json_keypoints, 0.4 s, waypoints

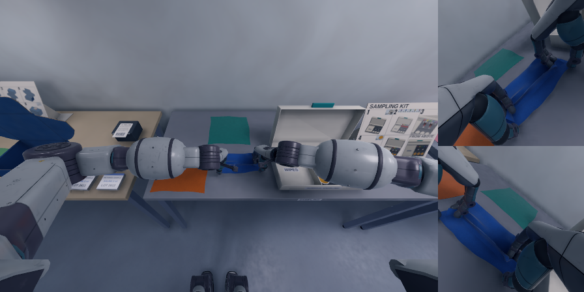R 546 -207 22, -5 -1 -100, 97 22 -5, 32, tips 21 32 153, 30 84 154, 6 84 155. L 528 -8 24, -6 1 -100, -97 23 6, 22, tips 21 -37 153, 30 -79 155, 6 -79 154. Base. Head 0 50. Camera 133 0 673, 64 0 -77, 0 -100 0
{"right": {"points": [552.5, -206.2, 141.9, 521.1, -213.0, 23.4, 571.5, -201.6, 20.7], "thumb": [21.2, 31.8, 153.1], "index": [29.9, 84.1, 154.0], "middle": [5.9, 83.7, 154.6]}, "left": {"points": [534.7, -9.8, 143.5, 507.6, -3.6, 24.9, 548.5, -13.3, 22.5], "thumb": [21.2, -36.9, 153.1], "index": [29.7, -79.3, 155.2], "middle": [5.8, -79.4, 154.4]}, "base": [0.0, 0.0, 0.000], "head": [0.000, 0.873]}

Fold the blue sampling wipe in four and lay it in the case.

{"right": {"points": [537.6, -206.5, 141.4, 505.0, -213.6, 23.2, 556.0, -202.0, 20.0], "thumb": [21.1, 31.6, 152.9], "middle": [5.9, 84.7, 154.2]}, "left": {"points": [519.9, -10.2, 144.8, 492.5, -3.8, 26.3, 533.3, -13.5, 23.8], "thumb": [21.2, -37.0, 153.1], "index": [29.7, -79.4, 154.2], "middle": [5.7, -79.6, 154.6]}, "base": [0.1, 0.1, 0.000], "head": [-0.002, 0.873]}
